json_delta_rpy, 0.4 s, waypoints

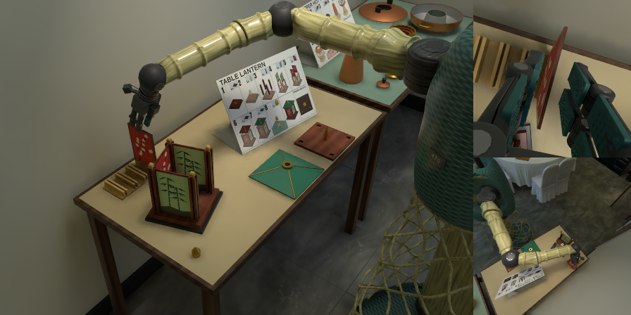R 789 -741 226, 19 -38 -90, -87 -49 2, 29. Base. Camera 1037 708 1222, -30 -72 -63, -92 39 -1

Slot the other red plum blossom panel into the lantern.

{"arm": {"position": {"x": -3.1, "y": -2.1, "z": -37.0}, "rotation": {"roll": 1.1, "pitch": 0.8, "yaw": -0.1}}}
